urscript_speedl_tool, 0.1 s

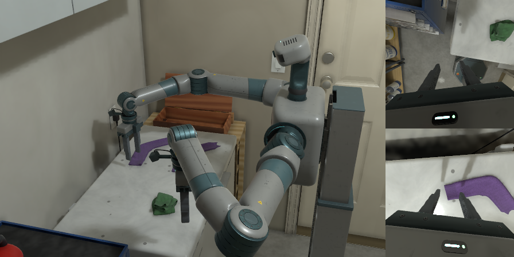R -288 949 1627, 1 100 3, 48 -3 88, 62. L -40 812 1033, 0 100 0, -4 0 100, 63. Base. Camera 1854, -1 45 89, 100 2 0

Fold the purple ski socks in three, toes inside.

speedl(in_tool([0.000, 0.000, 0.000, 0.00, 0.00, 0.00]), a=5) # right
rq_move(132) # right
speedl(in_tool([0.000, 0.000, 0.000, 0.00, 0.00, 0.00]), a=5) # left
rq_move(130) # left
set_base([0.000, 0.000, 0.00])
